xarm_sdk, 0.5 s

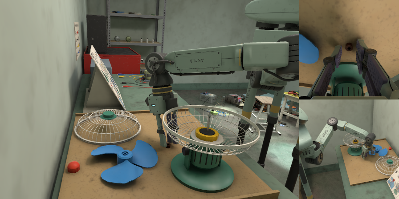R 688 4 37, -5 27 -96, -99 -17 0, 29. Base. Camera 1044 502 380, -46 -82 -33, -88 47 5
arm.set_servo_cartesian([687.6, 4.1, 36.9, 179.8, 16.0, -80.4])
arm.set_gripper_position(205)
base.move(0.0, 0.0, 0.0)

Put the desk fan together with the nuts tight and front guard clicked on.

arm.set_servo_cartesian([687.9, 5.5, 32.7, 179.9, 15.9, -80.3])
arm.set_gripper_position(61)
base.move(-0.2, -0.1, 0.0)
